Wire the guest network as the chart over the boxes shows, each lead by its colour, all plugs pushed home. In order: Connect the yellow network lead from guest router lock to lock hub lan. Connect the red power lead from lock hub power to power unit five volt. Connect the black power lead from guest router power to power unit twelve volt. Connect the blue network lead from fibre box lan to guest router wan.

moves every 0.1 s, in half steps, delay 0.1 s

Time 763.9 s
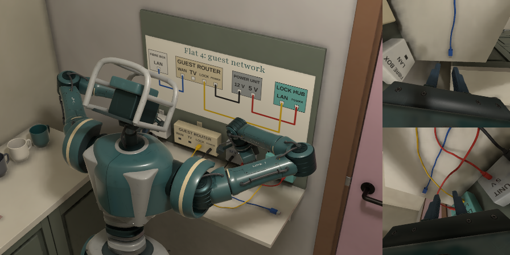C533 R552785603530595503489500599031e576722540 L438788667477595521433500426030e377720659

R546502452500536500500 L475556507500478500500
R546500452501536499500e505504450 L486560504501482499500
R544500451499536499500 L494552500500488500500
R543502453499536499500 L499540499500492500500
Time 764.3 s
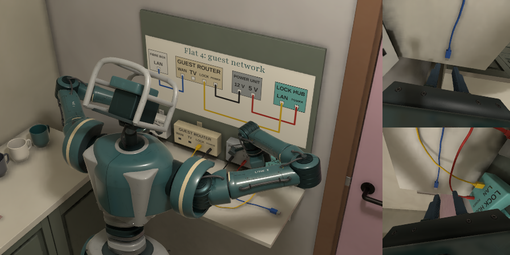C533 R562786593530595495517500599031e578723529 L434800668474595517444500417030e377725660

R540516456500538500500 L500526500
R533534460500536500500 L501514499500498500500
R525552469499532499500 L501506499
R515564484499526499500 L500502500
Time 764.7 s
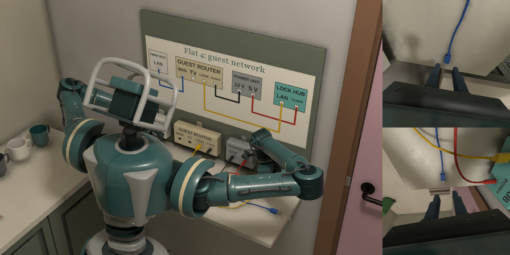C533 R569793584527595487543500590031e578727522 L434804668474595516446500416030e378727660

R505562491500518500500
R500550497500512500500
R500532500
R500518500500502500500e500498506
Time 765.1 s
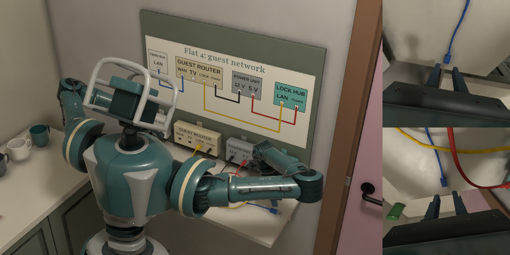C533 R570803583526595483552501586031e578731524 L434804668474595516446500416030e378727660

R500508500
hold
hold
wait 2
R496510502501502499500 L500512500500498500500
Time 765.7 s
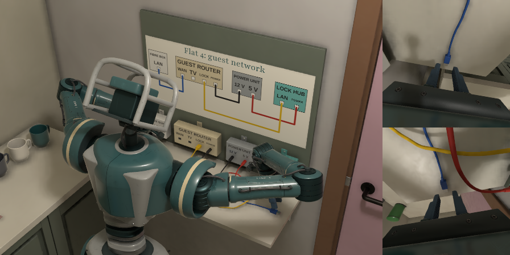C533 R570805583526595483552501585031e578730525 L434804668474595516446500416030e378727660

R492520503 L500524500
R489530503 L500532500500498500500
R489536503500502500500 L500538500
R494532503 L500532500501498499500e510508504
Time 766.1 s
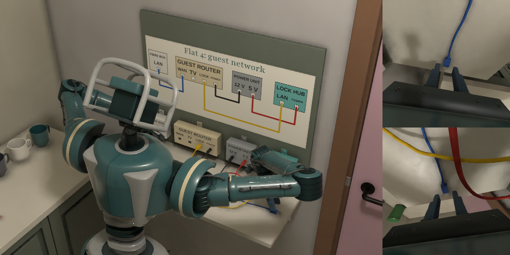C533 R568810584526595483553500585031e579732528 L434810668473595516447500415030e379730661

R497522503 L499524499
R499514501 L500514500
R499508499 L500508500
hold
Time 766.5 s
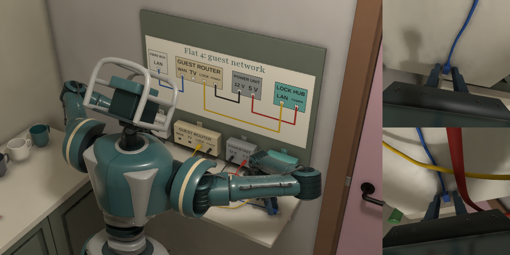C533 R568814584526595483554500584031e579733529 L434814668474595516448500415030e380730661

hold
R500502500500500500469 L501504499500500500470
hold
hold
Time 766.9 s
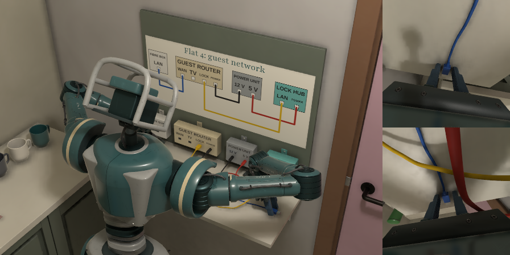C533 R568814584526595484554500584030e579734529 L434814668473595516448500415025e380730661

hold
hold
hold
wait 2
R493482499500492500500 L501482499499508499500
